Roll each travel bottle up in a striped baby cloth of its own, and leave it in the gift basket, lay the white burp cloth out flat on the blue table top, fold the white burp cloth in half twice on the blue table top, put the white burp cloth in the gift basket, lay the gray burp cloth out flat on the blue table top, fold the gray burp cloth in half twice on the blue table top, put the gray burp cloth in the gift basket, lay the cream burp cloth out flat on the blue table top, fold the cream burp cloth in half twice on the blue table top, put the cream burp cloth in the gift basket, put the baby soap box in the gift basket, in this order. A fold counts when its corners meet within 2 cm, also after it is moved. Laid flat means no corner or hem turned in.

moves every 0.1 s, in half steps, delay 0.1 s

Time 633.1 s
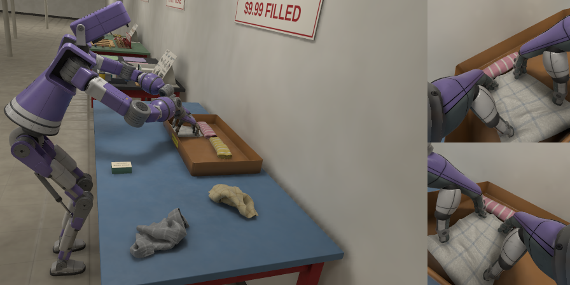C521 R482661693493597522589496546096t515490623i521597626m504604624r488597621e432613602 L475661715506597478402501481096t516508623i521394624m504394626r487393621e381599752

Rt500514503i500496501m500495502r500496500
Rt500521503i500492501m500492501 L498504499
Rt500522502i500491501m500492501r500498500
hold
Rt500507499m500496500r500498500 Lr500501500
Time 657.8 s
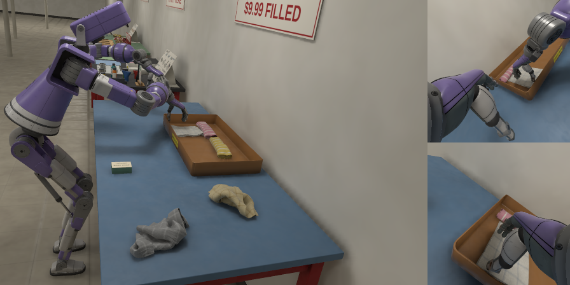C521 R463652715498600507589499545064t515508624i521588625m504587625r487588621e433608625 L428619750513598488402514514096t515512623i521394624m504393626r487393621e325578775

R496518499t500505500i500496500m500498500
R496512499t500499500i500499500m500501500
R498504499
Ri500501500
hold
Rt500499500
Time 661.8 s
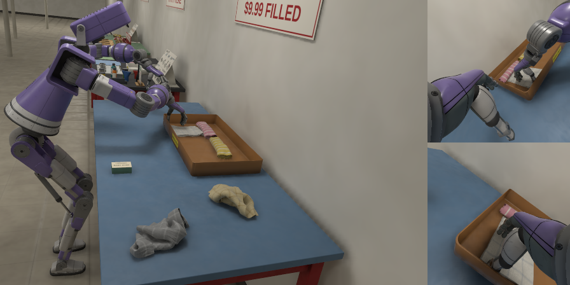C521 R462656714490599503589508544063t515508625i521587625m504586625r487587621e432609627 L428619750512598488402514514096t515512623i521394624m504393626r487393621e325578775

R498512499496500509500
R497510501t500498500
R498510499
R498510499t500497500i500501500r500501500
R503508499501500498500
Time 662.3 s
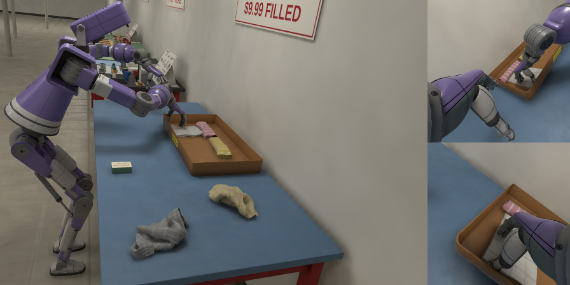C521 R462659714487599502589511544065t515507625i521587625m504587625r487587621e431610628 L428619750512598488402514514096t515512623i521394624m504393626r487393621e325578775

R504504501501500496500
R506502502502500494500
R506500502502500494500i500501500m500501500
R507500503502500494500
R509502504502500494500m500501500r500501500
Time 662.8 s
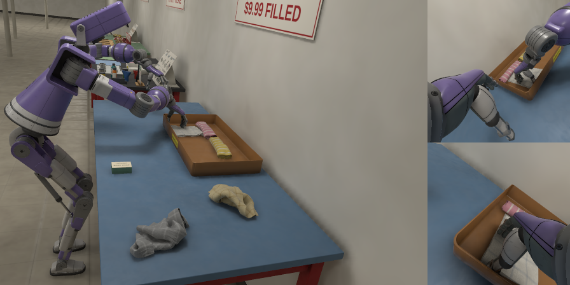C521 R463659715491600503589507544068t515505625i521588625m504588625r487588621e431610627 L428619750512598488402514514096t515512623i521394624m504393626r487393621e325578775

R509502504504500495500m500501500
R507502503504500495500i500501500m500501500r500501500
R507502503502500494500r500501500
R507504503502500494500t500499500i500501500m500501500r500501500
R507502505
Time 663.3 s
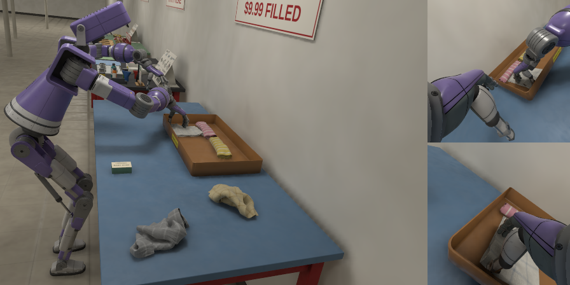C521 R466660716496600506589501545070t515504625i521589625m504589625r487590621e431611627 L428619750512598488402514514096t515512623i521394624m504393626r487393621e325578775

R507504503501500496500t500498500i500502500m500502500r500502500
R507504503501500496500t500499500
R507504503501500496500
hold
R502502501
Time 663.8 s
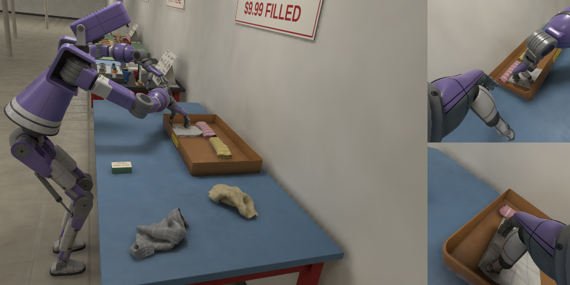C521 R467661717499600507589498545072t515503625i521591625m504590625r487591621e430611628 L428619750512598488402514514096t515512623i521394624m504393626r487393621e325578775

hold
Rm500501500
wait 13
Rm500501500
hold
hold
hold
hold
hold
hold
hold
Rm499501500
hold
hold
hold
hold
Rm501500500
Rt500499500
R500502500499500502500
R502504501499500504500i500501500m500501500r500501500
R502504501499500504500
Rt500499500i500501500m500502500r500501500
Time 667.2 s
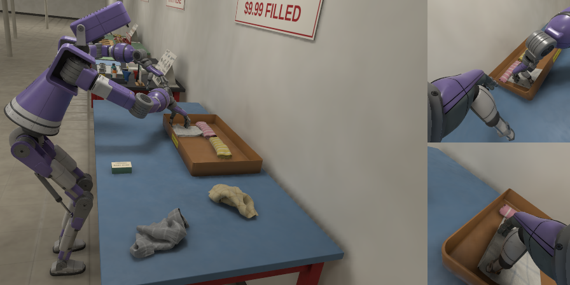C521 R468661717497600506590500545074t515502625i521591625m504591625r487592621e430611628 L428619750512598488402514514096t515512623i521394624m504393626r487393621e325578775

Rr500501500
R501504503t500499500i500501500m500504501r500501500
Rt500498500i500502500m500505501r500502500
R504504501t500499500
R504504501t500497500i500503500m500507500r500503500
R504504501t500499500i500502500m500506500r500502500
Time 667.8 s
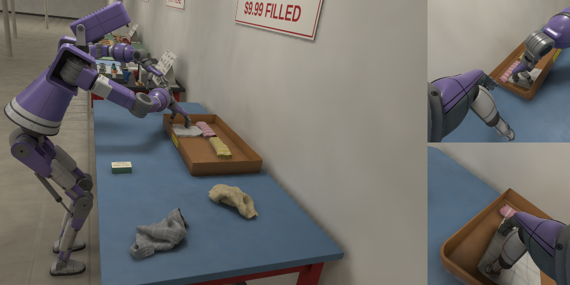C521 R468661717497600506589500545078t515500625i521593625m504593625r487594621e430611629 L428619750512598488402514514096t515512623i521394624m504393626r487393621e325578775

R504504501t500496500i500504500m500508500r500504500
R504502501t500498500i500502500r500502500
R504502501t500496500i500503500m500508500r500503500
R503504503t500498500
R503504503t500497500i500503500m499506500r500504500
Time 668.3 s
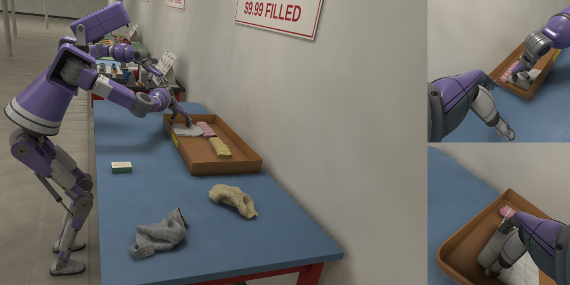C521 R469661717497600506590500545090t515495625i521599625m504602625r487598622e430611630 L428619750512598488402514514096t515512623i521394624m504393626r487393621e325578775

R504502501
R506502502t500497499i500503500m499504500r500503500
Rm500503500r500502500
R504504501t500497499i500502499m500504500r500503500
R504504501500500500500t500498500i499500500m500501500r500502500
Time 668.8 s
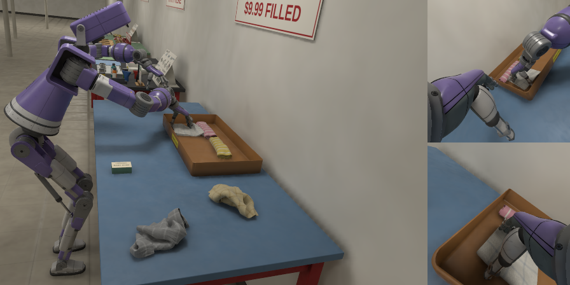C521 R470661718497600506590500545096t515491624i521603625m504608625r487603622e430610630 L428619750512598488402514514096t515512623i521394624m504393626r487393621e325578775

R504502501t501497499i500503499m500503500r500503500
R504504501
Rm500502500
R502502501
Rm500499501
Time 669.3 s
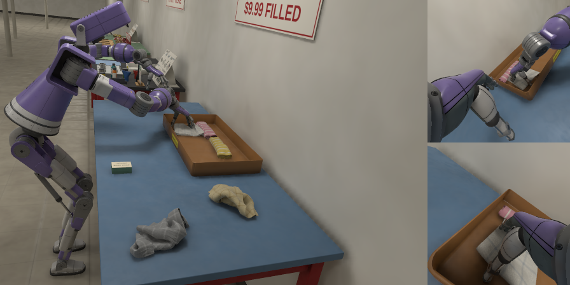C521 R471661718498600506590499545096t516488623i521606624m504609625r487607622e430610631 L428619750512598488402514514096t515512623i521394624m504393626r487393621e325578775

Rm500498501
hold
Rm500498500
Rm500497500
hold
R500498500
R500490500m500497501
R500486500m500497501
R500482500m500499500
R499474491504498501500
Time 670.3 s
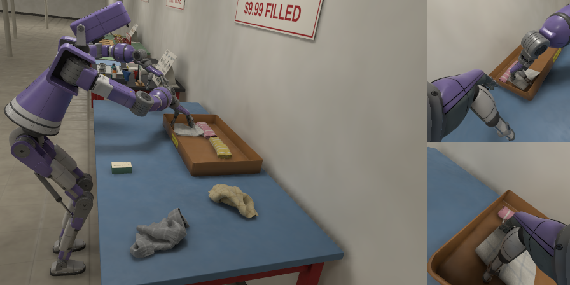C521 R471659718497600506590500545096t516488623i521606624m504605626r487607622e430609631 L428619750512598488402514514096t515512623i521394624m504393626r487393621e325578775

R498462478506496500500
R498456471506494500500m500501500 L500500500
R498454471506492500500
R499456474506492500500
R499458474506494502500
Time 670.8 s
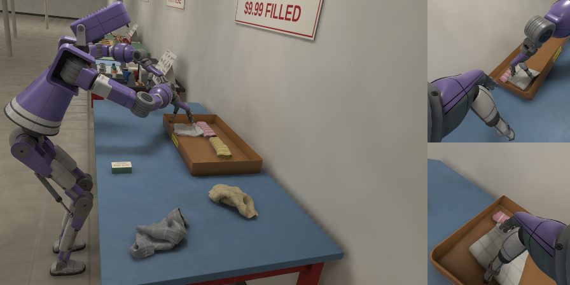C521 R470649713497599511587497549096t516488623i521606624m504606625r487607622e434608620 L428619750512598488402514514096t515512623i521394624m504393626r487393621e325578775

R500472483504496501500
R500488494
hold
hold
hold
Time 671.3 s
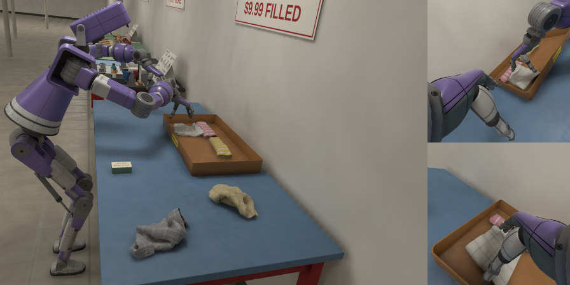C521 R470644710496599513586497551096t516488623i521606624m504606625r487607622e435607617 L428619750512598488402514514096t515512623i521394624m504393626r487393621e325578775

hold
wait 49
R502502507501504496500t500504502r501496500
R503506516501506492500t500508503i500497501m500499500r501494500e499498515
R505508521500506489500t500504501i500498501m500498500r500498500
R506504519500506489500t500504500i500493501m500493500r500496500
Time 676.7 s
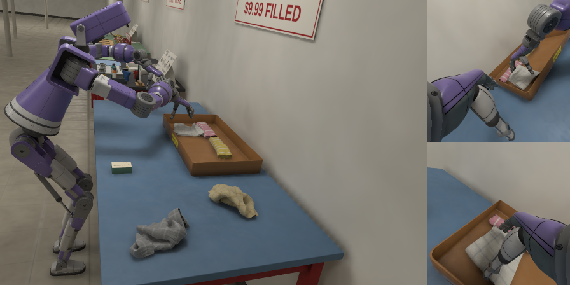C521 R471645713501599514587492548095t516495625i521604625m504605625r488602622e434607620 L428619750512598488402514514096t515512623i521394624m504393626r487393621e325578775

R504506518500506489500i500495501m500489500r500495500
R504506518500506489500t499504500i500495500m500489500r500493500
R506508519500506489500t499504500i500496499m500495500r500495500
R505508521500506489500t500507500i500498498m500495500r500495500
R505508521500506487500i500497498m500495500r500495500
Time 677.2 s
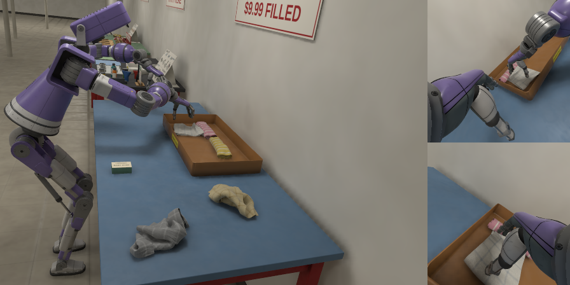C521 R473647718513598513589483543075t515502625i521592626m504592625r488593622e433608626 L428619750512598488402514514096t515512623i521394624m504393626r487393621e325578775

R503506520502506488500i500494499m500495500r500495500
R500508511501504492500t500504500i500497500m500495500r500495500
R498512506501502496500t500504500i500496500m500495500r500495500
R497514501501500496500t500504500i500496500m500495500r500495500
R497514503501500496500t500504500m500495500r500495500
